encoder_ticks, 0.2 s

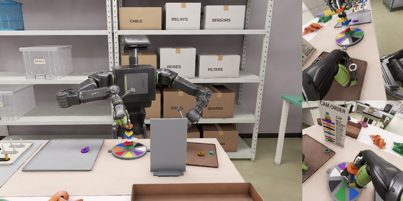R joints 70 50 -74 131 42 -81 100, 452 -112 147, 10 36 -93, 97 -24 1, 26, tips 16 19 106, 16 76 108, 6 45 63, -10 43 56, -22 42 51. L joints 64 43 -80 85 113 -63 -40, 434 121 19, -36 -10 -93, -25 97 -1, 13, tips 18 -27 107, 18 -65 108, 7 -45 63, -10 -42 56, -22 -42 51. Torso joints 391. Base. Camera 1701 -311 642, -93 24 -26, 25 97 0
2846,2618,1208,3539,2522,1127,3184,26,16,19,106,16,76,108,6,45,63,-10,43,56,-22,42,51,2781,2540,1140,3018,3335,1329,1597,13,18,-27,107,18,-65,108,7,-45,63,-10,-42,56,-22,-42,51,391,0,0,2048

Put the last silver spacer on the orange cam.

2861,2619,1212,3540,2538,1122,3182,32,15,15,107,15,79,108,6,44,68,-10,43,59,-21,40,54,2803,2542,1145,3048,3327,1332,1653,0,18,-34,103,20,-55,104,7,-45,63,-10,-42,56,-22,-42,51,391,0,0,2048
